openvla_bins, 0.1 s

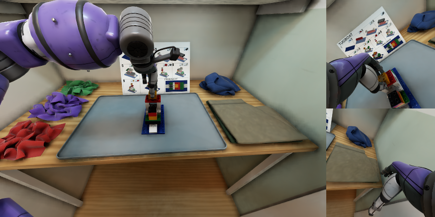R 450 55 253, 0 77 64, 48 -56 68, 96, tips 15 -12 123, 21 106 124, 4 106 125, -13 107 122. L -41 -66 428, 0 77 63, 3 63 -77, 25, tips 16 -26 124, 24 -66 125, 7 -66 125, -10 -42 56. Base. Head 21 39. Camera 369, 0 -77 -63

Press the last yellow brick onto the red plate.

128 128 128 128 128 128 255 128 128 128 128 128 128 128 128 128 128 128 128 128 130 129 128 128 128 28 128 128 128 128 128 128 128 128 128 128 128 128 128 128 128 128 128
